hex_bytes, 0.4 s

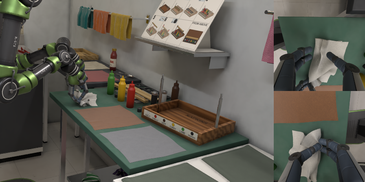R -243 503 1443, 12 99 7, -84 14 -53, 0, tips 0 -3 141, 12 7 145, -12 6 145. L -287 478 1594, 3 100 2, 89 -4 46, 37, tips 0 28 146, 12 -27 147, -12 -27 147. Base. Camera 532, 3 28 96, 100 -10 0

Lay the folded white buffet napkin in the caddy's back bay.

800800800800800800FFF80080080080080080080080080080679981E7EC7EB874B49800800800800800800800800800800800800
